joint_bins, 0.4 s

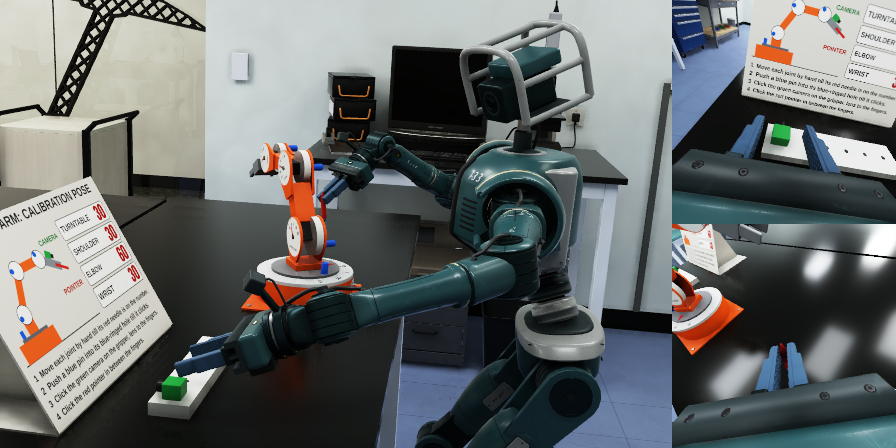R joints 39 64 -20 125 -96 64 1, 469 -206 129, 57 58 -58, 71 -70 1, 11. L joints 87 87 -97 57 -24 33 -70, 520 706 80, 92 -1 -38, -1 -100 -2, 54. Torso joints 343. Base. Camera 198 1744 546, 12 -96 -24, -99 -13 4

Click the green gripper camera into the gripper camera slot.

126 128 128 128 127 127 127 1 120 121 123 120 154 125 109 125 130 128 128 128
